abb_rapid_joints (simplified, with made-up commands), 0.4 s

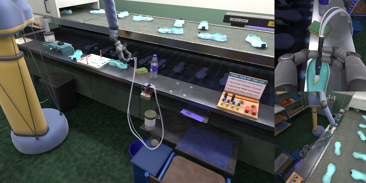R joints 11 90 -69 93 -55 -35 -49, 203 -961 833, -30 -54 -78, -86 51 -2, 6, tips 0 -16 158, 15 13 159, -15 12 159. Torso joints 914. Base. Camera -1419 -1101 1562, 83 3 -55, 4 -100 1
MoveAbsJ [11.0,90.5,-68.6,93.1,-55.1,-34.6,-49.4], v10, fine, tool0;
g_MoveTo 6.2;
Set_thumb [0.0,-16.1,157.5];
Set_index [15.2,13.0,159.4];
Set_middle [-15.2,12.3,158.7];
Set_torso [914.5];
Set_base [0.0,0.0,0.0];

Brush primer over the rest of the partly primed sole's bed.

MoveAbsJ [10.9,90.3,-68.6,92.9,-55.0,-34.9,-49.5], v10, fine, tool0;
g_MoveTo 0.0;
Set_thumb [0.0,0.0,148.0];
Set_index [15.2,-3.5,149.0];
Set_middle [-15.2,-1.8,152.7];
